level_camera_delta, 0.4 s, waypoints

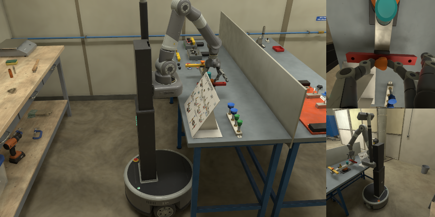R 352 919 1950, 0 100 0, 100 0 7, 28, tips 0 -27 175, 30 112 167, 0 25 177, -30 112 167. Base. Camera 1078, -1 51 86, 100 1 0

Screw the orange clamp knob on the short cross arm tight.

R501499502500592500485t500526489i500487508m500460480r500487508 B500500500
